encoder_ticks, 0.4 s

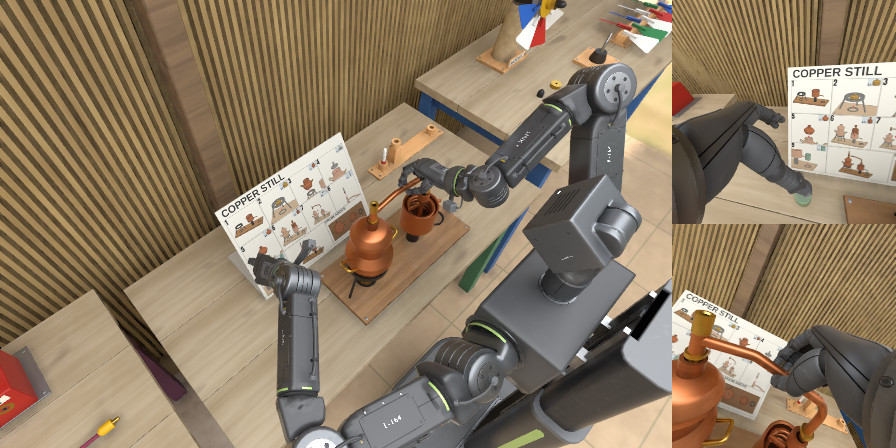R joints 149 28 -115 138 63 -69 128, 432 -22 332, 44 23 -87, 90 -11 43, 9, tips 12 27 104, 20 49 105, 5 48 105, -8 36 47, -18 35 43. L joints 132 79 -123 121 70 -56 90, 520 303 243, 27 -46 -85, -86 -51 0, 81, tips 12 10 103, 20 -88 105, 5 -89 105, -8 -34 56, -18 -33 50. Torso joints 583. Base. Camera 69 536 1099, 42 -39 -82, -68 -73 0
3739,2368,738,3616,2759,1257,3505,9,12,27,104,20,49,105,5,48,105,-8,36,47,-18,35,43,3551,2947,645,3425,2841,1411,3074,81,12,10,103,20,-88,105,5,-89,105,-8,-34,56,-18,-33,50,583,0,0,2048

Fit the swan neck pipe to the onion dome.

3727,2364,731,3626,2739,1250,3524,0,12,39,100,19,45,104,4,41,101,-9,35,47,-18,36,43,3552,2948,645,3425,2841,1411,3074,80,12,11,103,20,-89,105,5,-90,105,-8,-34,55,-18,-32,50,583,0,0,2048
